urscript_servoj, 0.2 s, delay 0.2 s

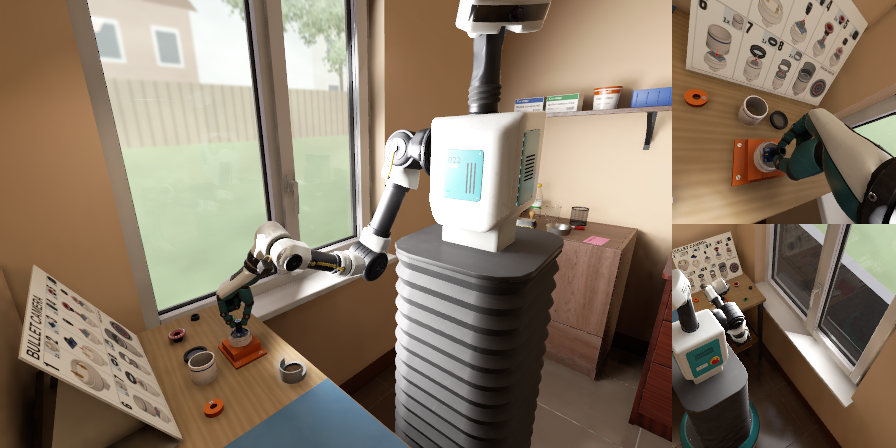R joints 10 15 108 -5 -85 33, 473 -352 84, 1 0 -100, 85 -53 0, 3, tips 15 33 124, 17 58 126, 7 44 64, -10 41 57, -21 41 52. Torso joints 389. Base. Camera 742 326 520, -64 -72 -28, -74 68 -5
servoj([0.1815, 0.2559, 1.8785, -0.0868, -1.4908, 0.5701])
rq_move(247)
set_thumb([0.015, 0.033, 0.124])
set_index([0.017, 0.058, 0.126])
set_middle([0.007, 0.044, 0.064])
set_ring([-0.010, 0.041, 0.057])
set_little([-0.021, 0.041, 0.052])
set_torso([0.389])
set_base([0.000, 0.000, 0.0000])

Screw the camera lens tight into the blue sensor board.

servoj([0.3690, 0.0553, 1.5914, -0.5927, -1.7493, 1.1782])
rq_move(255)
set_thumb([0.018, 0.047, 0.119])
set_index([0.019, 0.044, 0.120])
set_middle([0.007, 0.045, 0.063])
set_ring([-0.010, 0.044, 0.055])
set_little([-0.022, 0.042, 0.051])
set_base([0.000, 0.000, 0.0003])
